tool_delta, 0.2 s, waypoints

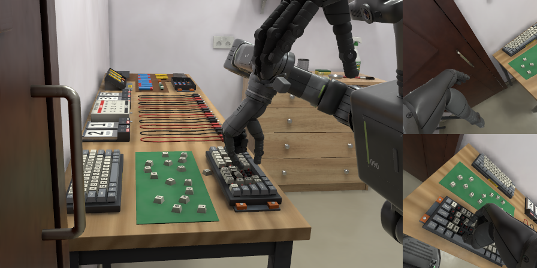R 117 323 881, 29 96 3, -95 30 -11, 11, tips 15 28 125, 15 65 126, 6 43 75, -10 41 66, -21 39 60. L 133 67 522, 0 100 0, 99 0 16, 96, tips 15 12 123, 21 -106 124, 4 -106 125, -13 -107 122, -28 -104 102. Base. Camera 387, 1 29 96, 100 -4 0

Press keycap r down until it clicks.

R500501504500500501499t500500500i500500500m500500500r500500500l500500500 L500500500 B500500500
